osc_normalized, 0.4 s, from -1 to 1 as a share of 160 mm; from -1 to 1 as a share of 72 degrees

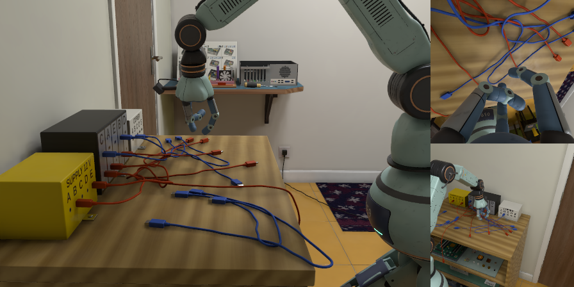R 477 -107 911, -2 -20 -98, -52 -84 18, 31, tips 0 28 102, 19 10 147, -18 10 146. Base. Camera 405 944 1160, 2 -96 -26, -100 -2 -1

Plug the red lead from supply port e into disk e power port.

[-0.205, -0.361, -0.046, 0.079, -0.005, -0.339, 0.57, 0.000, 0.000, 0.000, 0.000, 0.000, 0.000, 0.000, 0.000, 0.000, 0.000, 0.000, 0.000]
